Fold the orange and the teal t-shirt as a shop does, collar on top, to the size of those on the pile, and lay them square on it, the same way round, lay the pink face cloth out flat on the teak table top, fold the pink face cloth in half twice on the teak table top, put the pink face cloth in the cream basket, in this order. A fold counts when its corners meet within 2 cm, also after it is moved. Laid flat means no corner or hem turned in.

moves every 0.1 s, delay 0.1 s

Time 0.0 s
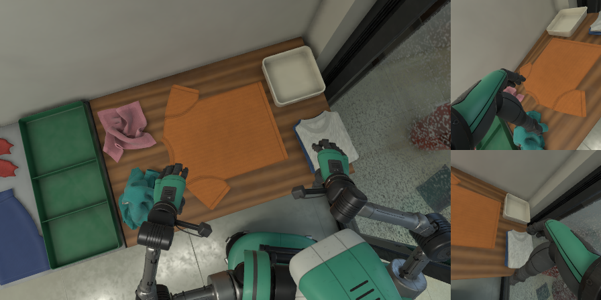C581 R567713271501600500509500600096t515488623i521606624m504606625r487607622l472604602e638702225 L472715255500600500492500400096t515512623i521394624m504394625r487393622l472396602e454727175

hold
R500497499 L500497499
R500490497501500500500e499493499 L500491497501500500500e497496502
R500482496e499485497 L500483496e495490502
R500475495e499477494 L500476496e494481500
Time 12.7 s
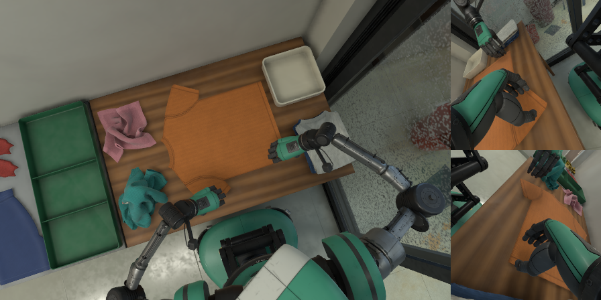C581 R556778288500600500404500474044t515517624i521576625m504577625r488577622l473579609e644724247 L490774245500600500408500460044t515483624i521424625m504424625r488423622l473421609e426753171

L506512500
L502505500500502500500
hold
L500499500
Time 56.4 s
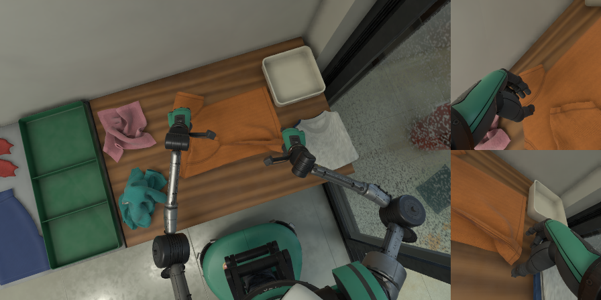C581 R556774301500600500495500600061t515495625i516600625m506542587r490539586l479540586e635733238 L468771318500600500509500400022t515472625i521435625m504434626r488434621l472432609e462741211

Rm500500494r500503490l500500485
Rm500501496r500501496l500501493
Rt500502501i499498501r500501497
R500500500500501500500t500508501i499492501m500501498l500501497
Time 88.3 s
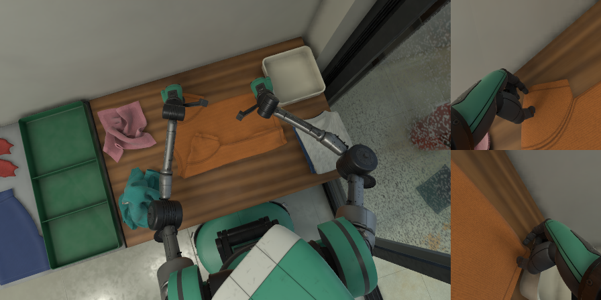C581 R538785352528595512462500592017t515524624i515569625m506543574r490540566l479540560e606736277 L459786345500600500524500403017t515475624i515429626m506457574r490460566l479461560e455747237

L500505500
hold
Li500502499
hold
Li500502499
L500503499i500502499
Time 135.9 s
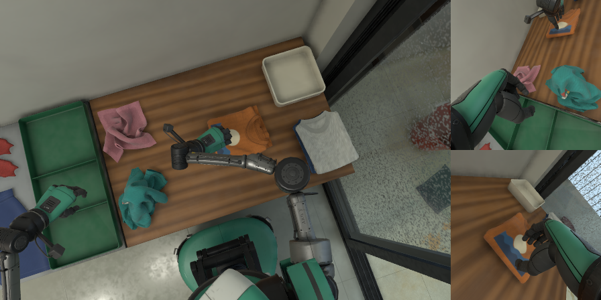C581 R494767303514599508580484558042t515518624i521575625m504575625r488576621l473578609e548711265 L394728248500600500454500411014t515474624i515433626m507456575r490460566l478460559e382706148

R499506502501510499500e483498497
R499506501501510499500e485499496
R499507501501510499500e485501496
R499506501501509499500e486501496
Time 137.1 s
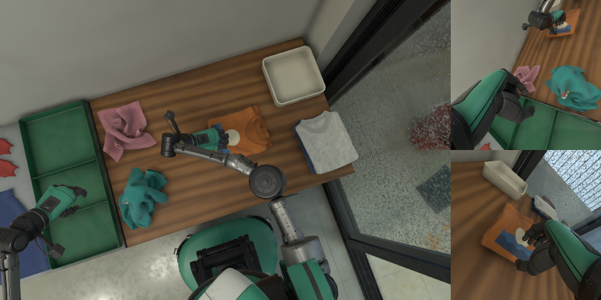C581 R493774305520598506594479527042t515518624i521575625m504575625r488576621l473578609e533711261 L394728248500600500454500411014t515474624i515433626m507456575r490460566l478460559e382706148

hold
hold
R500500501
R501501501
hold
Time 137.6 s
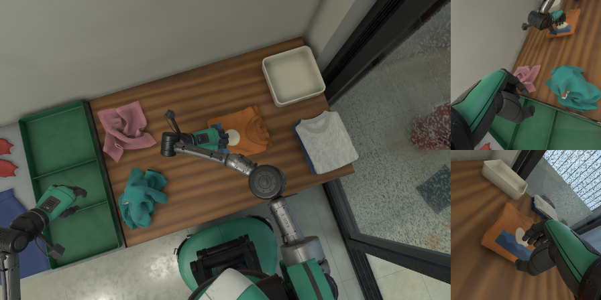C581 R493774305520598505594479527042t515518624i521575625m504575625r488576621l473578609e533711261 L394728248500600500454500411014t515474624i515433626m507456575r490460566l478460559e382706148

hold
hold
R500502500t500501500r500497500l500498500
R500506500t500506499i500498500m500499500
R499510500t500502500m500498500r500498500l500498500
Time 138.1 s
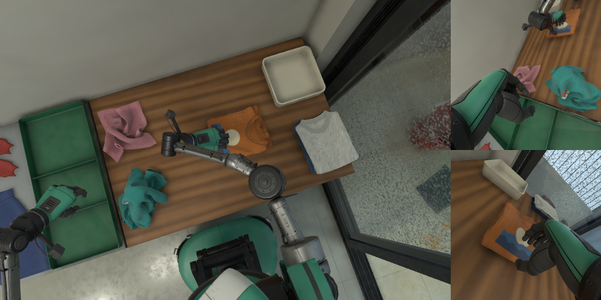C581 R493775305520598505594479527042t515519624i521575625m504575625r488575621l473577609e533712261 L394728248500600500454500411014t515474624i515433626m507456575r490460566l478460559e382706148

R499512499t500503500m500499500
R500513499t500507499i500496500m500497500
R500514500t500499500i500499500m500499500
R500514500
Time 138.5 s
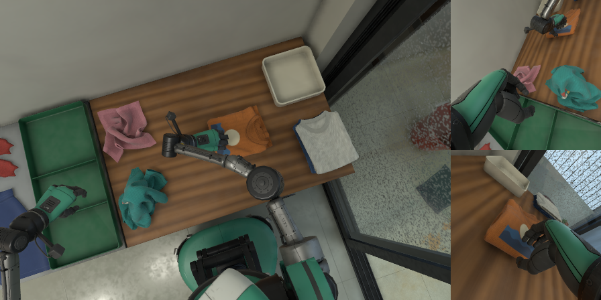C581 R493780305520598505594479527032t515525624i521572625m504573625r488574621l473575609e532714260 L394728248500600500454500411014t515474624i515433626m507456575r490460566l478460559e382706148

R500513500
R500511500
R500509500
hold
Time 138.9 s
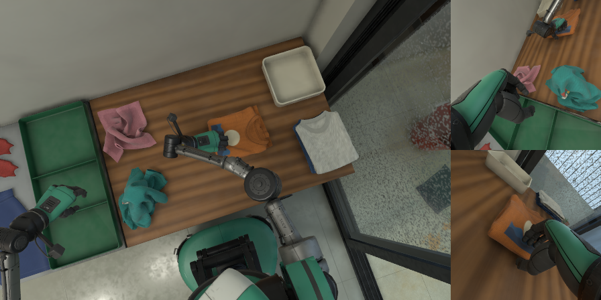C581 R492785305520598505594479527037t515521624i521573625m504573625r488574621l473575609e530718259 L394728248500600500454500411014t515474624i515433626m507456575r490460566l478460559e382706148

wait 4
Rt500498501
hold
hold
R502503500t500501500i500498500m500498500r500498500l500497500
R503503501t500505500i500496500m500495500r500495500l500495500
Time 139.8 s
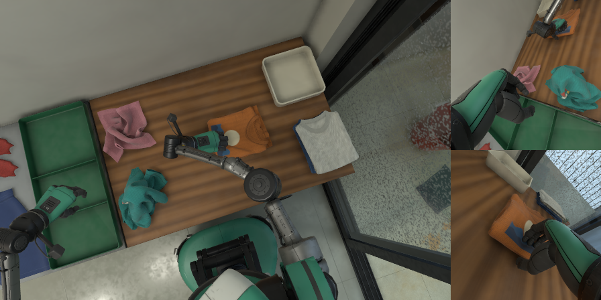C581 R492785305520598506594480527036t515522624i521573625m504573625r488574621l473575609e530718259 L394728248500600500454500411014t515474624i515433626m507456575r490460566l478460559e382706148

R504503501i500496500l500495500
R505503501i500496500m500495500r500495500l500495500
R505502501t500504500i500496500m500495500r500495500l500495500
R505502501t500504500i500496500m500495500r500495500l500495500
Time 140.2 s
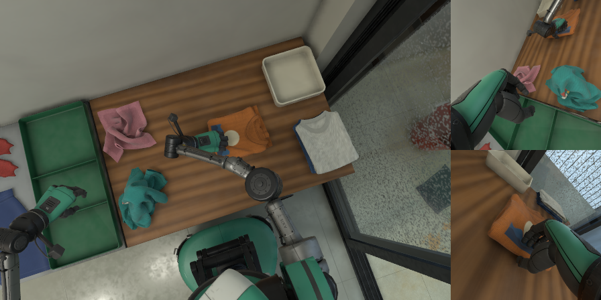C581 R493785305519598506594480527028t515526624i521569625m504568625r488569622l472570609e531718259 L394728248500600500454500411014t515474624i515433626m507456575r490460566l478460559e382706148

R505502501t500504500i500495500m500495500r500495500l500495500
R504501501t500505500i500495500m500495500r500495500l500495500
R504501501i500495500m500495500r500495500l500495500
R504501501t500505500i500495500m500495500r500495500l500495500
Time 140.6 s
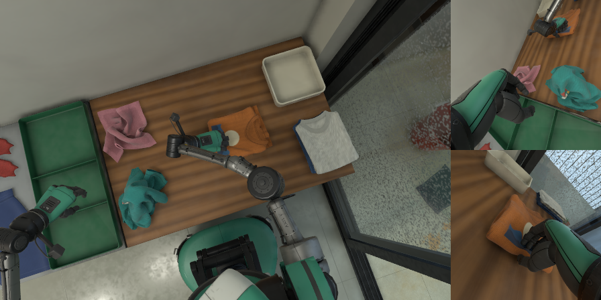C581 R495786306520598505594480527018t515530624i521563625m504562625r488562622l472563609e533718260 L394728248500600500454500411014t515474624i515433626m507456575r490460566l478460559e382706148

R504501501t500505500i500495500m500495500r500495500l500495500
R504501501t500506500i500495500m500495500r500495500l500495500
R504501501t500506500i500495500m500495500r500495500l500495500
R504501501t501507500i500494500m500494500r500494500l501495500
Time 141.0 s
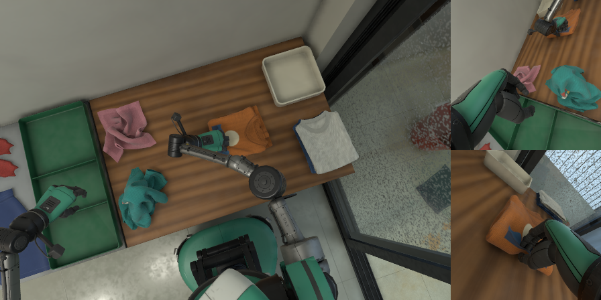C581 R496786306520598505594479527008t514534625i521557626m504556626r488557622l472557609e534718260 L394728248500600500454500411014t515474624i515433626m507456575r490460566l478460559e382706148

Rt501508500i500494500m500494500r500494500l501495500
Rt501508499i500493499m500494499r500494499l500495500
Rt501507498i500495499m500498499r500495499
Rt502516495i499493497m500495497l500498500
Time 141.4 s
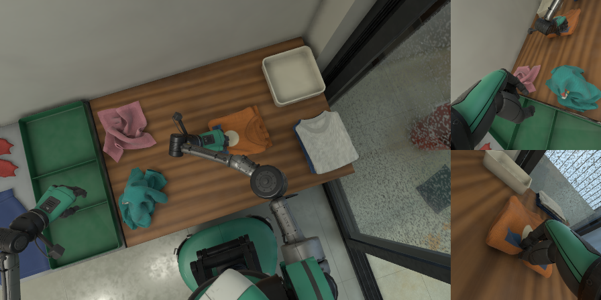C581 R497785306520598506594479527002t514536626i522553626m504552627r487550622l472551609e535717261 L394728248500600500454500411014t515474624i515433626m507456575r490460566l478460559e382706148

R500502500t502523492i498490496m500493497
Rt503528489i498487494m500492496
hold
Rt503526490
Ri499486495
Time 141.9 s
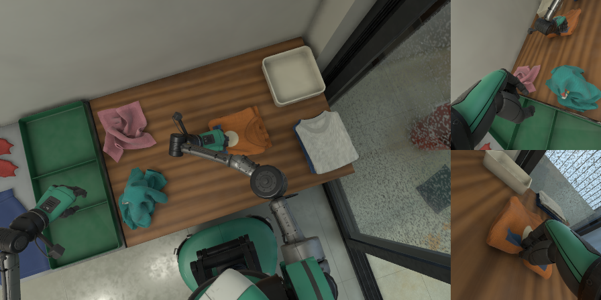C581 R497785307520598505594479527000t514538625i521552626m503552626r487548622l472549609e534717261 L394728248500600500454500411014t515474624i515433626m507456575r490460566l478460559e382706148

hold
hold
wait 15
R501496500500499500500
R503489500500498499500e505489503
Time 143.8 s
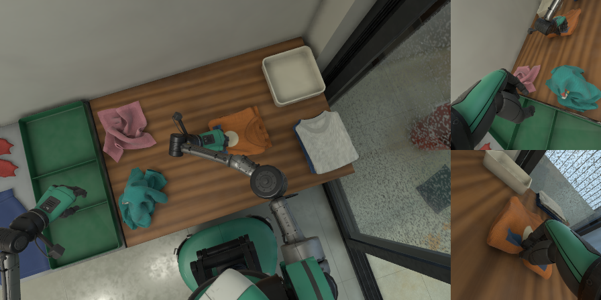C581 R497785307520598506594479527000t514538625i520552626m503552626r487548622l472549609e534717261 L394728248500600500454500411014t515474624i515433626m507456575r490460566l478460559e382706148

R504483500500496499500
R505479501501496499500
R507477500501496499500
R508474500501495498500
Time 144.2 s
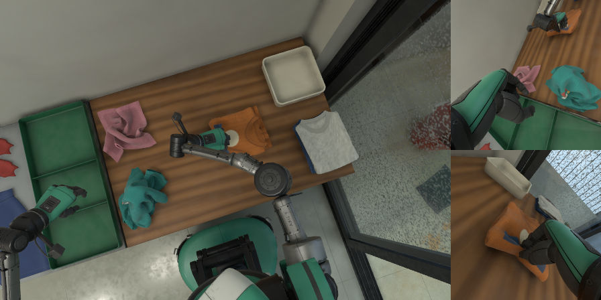C581 R498780307521598507593478531000t514538625i520552626m503551626r487547621l472549609e538713262 L394728248500600500454500411014t515474624i515433626m507456575r490460566l478460559e382706148

R510473500501493498500
R511471499501491497500e517474504
R514469497502489496500e517463502
R516467495502488495500e517454498
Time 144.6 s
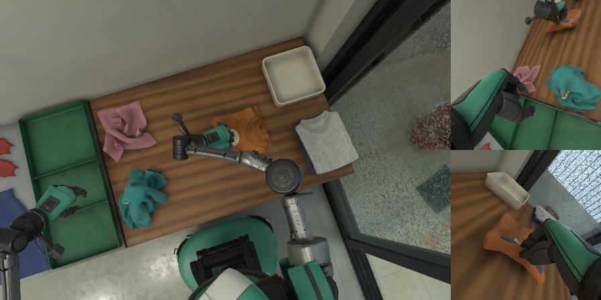C581 R502769307523597511589475539000t514538625i520552626m503551626r487547621l472549609e545705264 L394728248500600500454500411014t515474624i515433626m507456575r490460566l478460559e382706148

R519467494502487495500e519452495
R521467493503486495500e523458494
R523469492503486495500e529466493
R523470492503486495500
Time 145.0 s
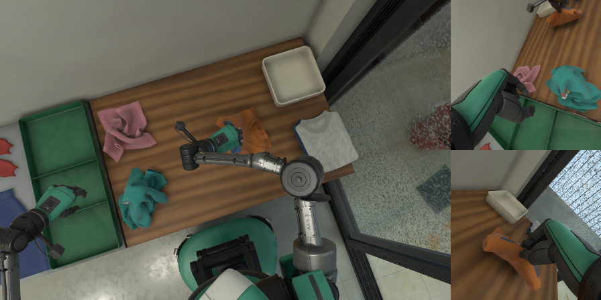C581 R510756305527594519578467553000t514539625i520552626m503551626r488547621l472549609e552687263 L394728248500600500454500411014t515474624i515433626m507456575r490460566l478460559e382706148

R523470492503486496500
R522474492503486496500
R521475493504487497500
R520477494504488497500
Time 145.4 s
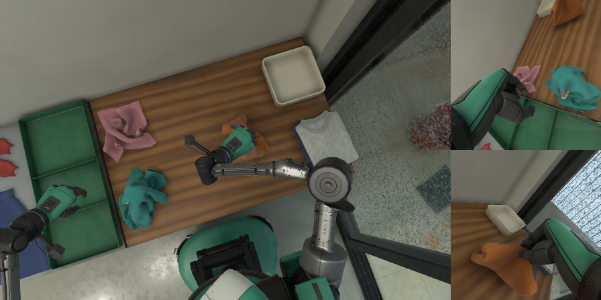C581 R519745302527592529564460566000t514539625i520552626m503551626r488547621l472549609e566677260 L394728248500600500454500411014t515474624i515433626m507456575r490460566l478460559e382705148

R520480494503488497500
R519481494503489497500e530488485
R518484494503490497500e527490485
R516486495503491498500
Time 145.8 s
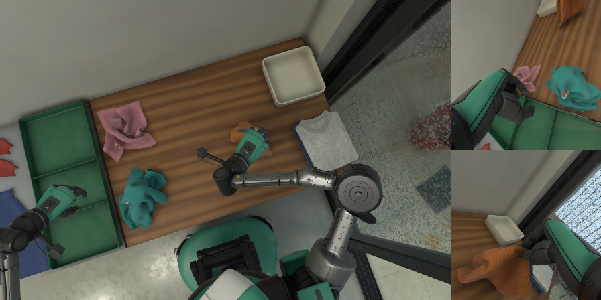C581 R527736299525589538550455574000t514539625i520552626m503551626r488547621l472549609e579672254 L394728248500600500454500411014t515474624i515433626m507456575r490460566l478460559e382705148

R514488496502493498500
R512491496502494498500e522504492
R507494497
hold
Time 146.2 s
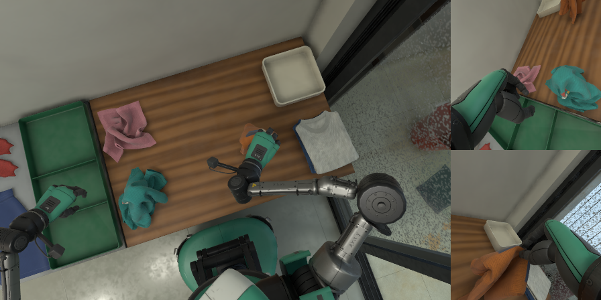C581 R532731298523587543540451577000t514539625i520552626m503551626r488547621l472549609e590671249 L394728248500600500454500411014t515474624i515433626m507456575r490460566l478460559e382706148

hold
hold
hold
hold
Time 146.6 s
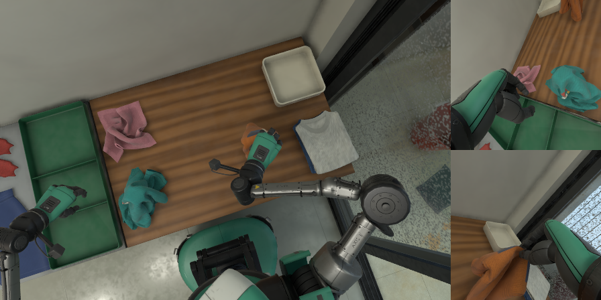C581 R533731298523587544540450577000t514539625i520552626m503551626r488547621l472549609e591671249 L394728248500600500454500411014t515474624i515433626m507456575r490460566l478460559e382706148

hold
hold
hold
hold
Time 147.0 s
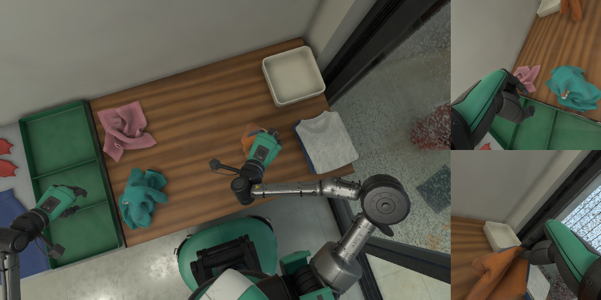C581 R533731297523587544540450577000t514539625i520552626m503551626r488547621l472549609e591671249 L394728248500600500454500411014t515474624i515433626m507456575r490460566l478460559e382705148

hold
hold
hold
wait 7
R507499502500497500500
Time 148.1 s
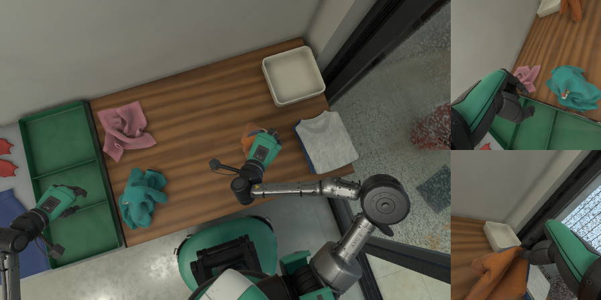C581 R533731298523587544540450577000t514539625i520552626m503551626r488547621l472549609e591671249 L394728248500600500454500411014t515474624i515433626m507456575r490460566l478460559e382705148

R513497504501494500500
R520496505501493500500e535516486
R523496506501492500500e541525483
R526497507500490500500e548535477
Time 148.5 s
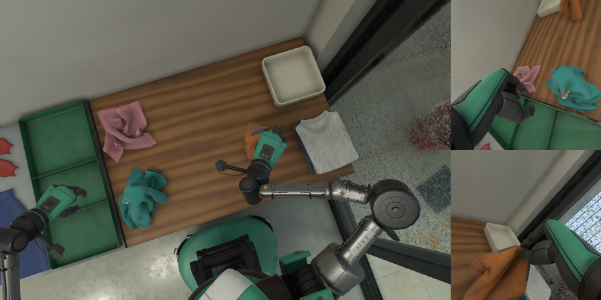C581 R537730299521586546535449579000t514539625i520552626m503551626r488547621l472549609e599674246 L394728248500600500454500411014t515474624i515433626m507456575r490460566l478460559e382706148

R528496508501489500500e550545471
R531495509501489500500e549552464
R533496509501488500500e543560459
R534496510501487500500
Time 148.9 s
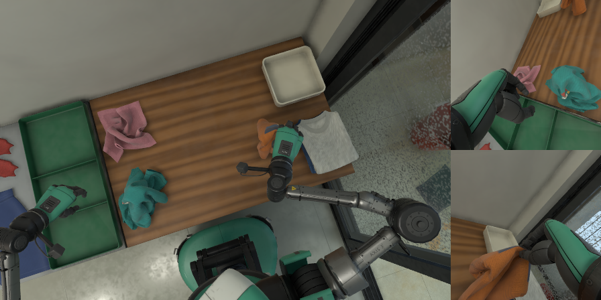C581 R548729302514586549523449583000t514539625i520552626m503551626r488547621l472549609e618691235 L394728248500600500454500411014t515474624i515433626m507456575r490460566l478460559e382706148

R536498510501486499500
R536498511502486500500e519548447
R537499511502486500500e512538450
R536500510501486500500e507531455
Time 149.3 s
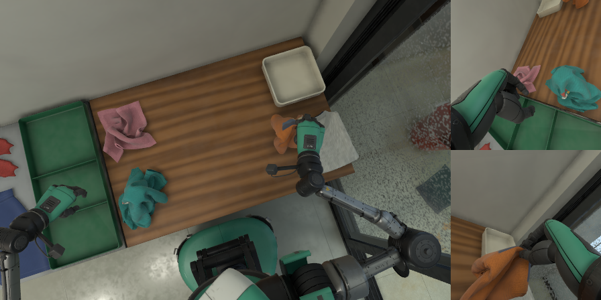C581 R561727307504585552507448585000t514539625i520552626m503551626r488547621l472549609e629713215 L394728248500600500454500411014t515474624i515433626m507456575r490460566l478460559e382706148

R534502511501486500500e502525465
R531499512502486501500e500516473
R530501512502487500500e500510480
R528500511502488500500
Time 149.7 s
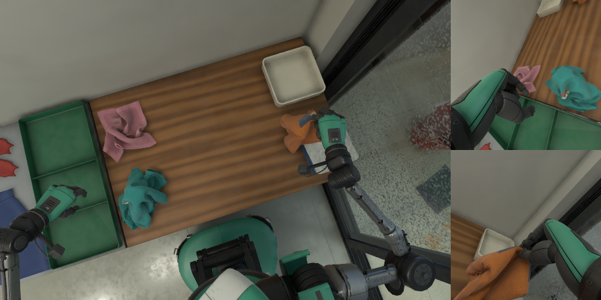C581 R574727311494584554490446584000t514539625i520552626m503551626r488547621l472549609e631723200 L394728248500600500454500411014t515474624i515433626m507456575r490460566l478460559e382706148

R526500511502489500500
R523500510501489500500
R520499509501490500500
R517500508501492500500
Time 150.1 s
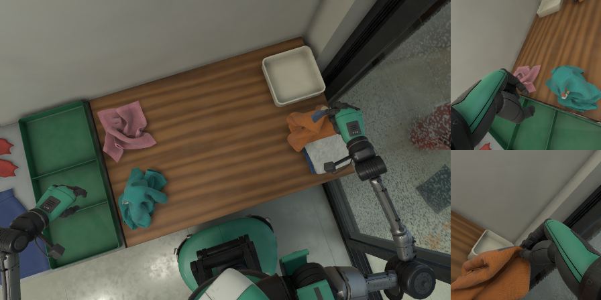C581 R585727316485583554478444580000t513539625i520552626m503551626r488547621l472549609e631723196 L394728248500600500454500411014t515474624i515433626m507456575r490460566l478460559e382706148

R514500506501494501500
R508499503
R503499501
hold
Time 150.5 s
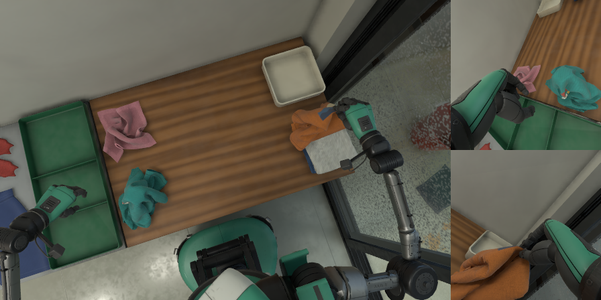C581 R590727318480582554472443577000t513539625i520552626m503551626r488547621l472549609e631722196 L394728248500600500454500411014t515474624i515433626m507456575r490460566l478460559e382706148

hold
R500500500500499499500
hold
hold
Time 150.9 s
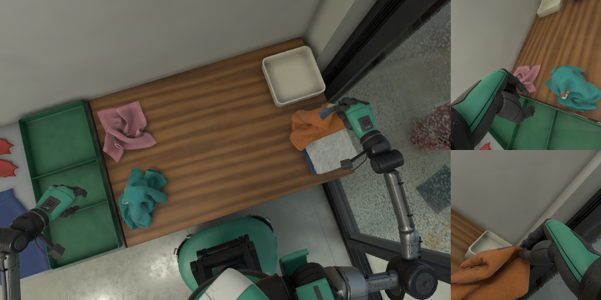C581 R590727319480582554471443577000t513539625i520552626m503551626r488547621l472549609e631722196 L394728248500600500454500411014t515474624i515433626m507456575r490460566l478460559e382706148

hold
hold
hold
hold
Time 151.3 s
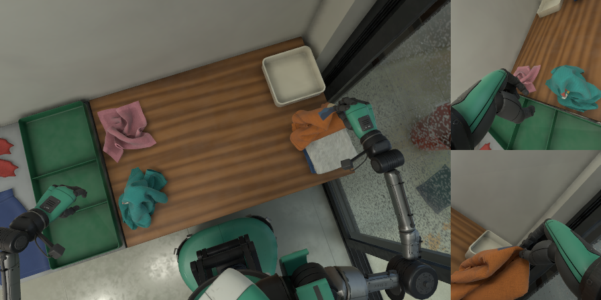C581 R590727319480582553470443577000t513539625i520552626m503551626r488547621l472549609e631722196 L394728248500600500454500411014t515474624i515433626m507456575r490460566l478460559e382706148

hold
hold
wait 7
R492498499
R483496500500501500500
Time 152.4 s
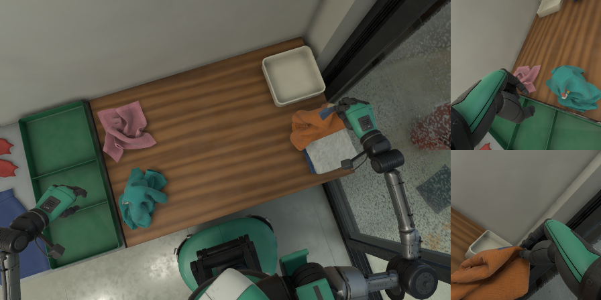C581 R591727319480582553470443577000t513539625i520552626m503551626r488547621l472549609e631722196 L394728248500600500454500411014t515474624i515433626m507456575r490460566l478460559e382706148

R475495500e500497508
R472495501500501500500e500497510
R469494501499501500500e499496515
R466494502
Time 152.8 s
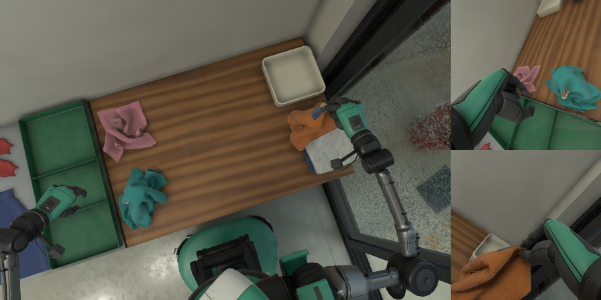C581 R582726319480582554471443577000t513539625i520552626m503551626r488547621l472549609e631721199 L394728248500600500454500411014t515474624i515433626m507456575r490460566l478460559e382706148

R462493503500501500500
R459495503500502500500
R457495504499502500500
R456495505
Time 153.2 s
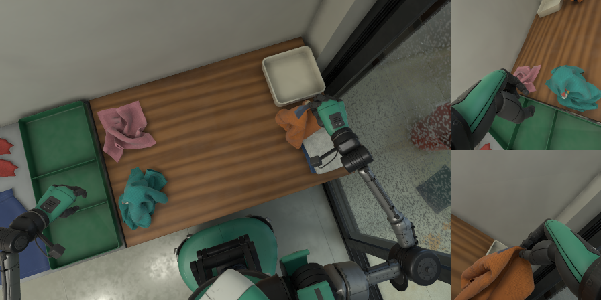C581 R567724320482583553473444578000t513539625i520552626m503551626r488547621l472549609e631716207 L394728248500600500454500411014t515474624i515433626m507456575r490460566l478460559e382706148

R455496507499501500500
R454497507499502500500
R454498508
R454498509499501499500
